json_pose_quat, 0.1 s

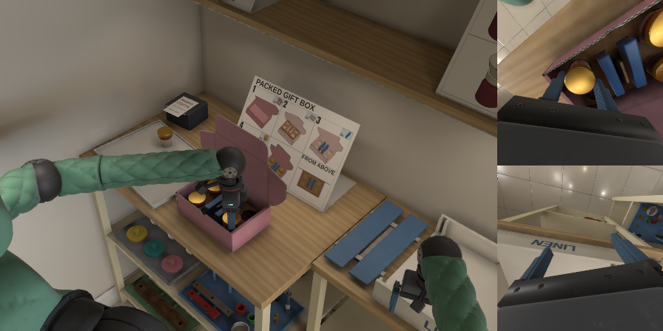R 598 -673 136, 0 0 -100, -1 100 0, 110. L 782 -125 84, 0 0 -100, 93 37 0, 54. Base. Camera -239 -563 1225, 71 27 -65, 36 -93 0
{"right": {"position": [0.598, -0.673, 0.136], "rotation": [0.002, 0.003, -1.000, -0.001], "gripper": 0.110}, "left": {"position": [0.782, -0.125, 0.084], "rotation": [0.002, 0.562, 0.827, 0.001], "gripper": 0.054}, "base": [0.000, 0.000, 0.000]}

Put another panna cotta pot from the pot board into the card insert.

{"left": {"position": [0.782, -0.125, 0.079], "gripper": 0.044}}
